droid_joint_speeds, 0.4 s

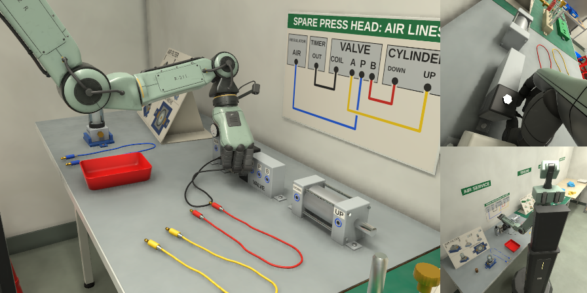R joints -45 22 77 -25 -103 96, 508 324 37, -12 17 -98, 55 -81 -21, 10, tips 22 35 128, 24 77 130, 8 53 89, -13 49 79. Torso joints 721. Base. Camera 741 -623 455, -26 90 -34, 96 28 0

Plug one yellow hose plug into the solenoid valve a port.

[0.10, -0.27, 0.54, -0.06, -0.04, -0.56, 0.92, 0.001, 0.004, 0.000, 0.000, 0.000, 0.000, 0.000, 0.000, 0.000, 0.000, 0.000, 0.000, 0.000, 0.000, 0.000, 0.000]
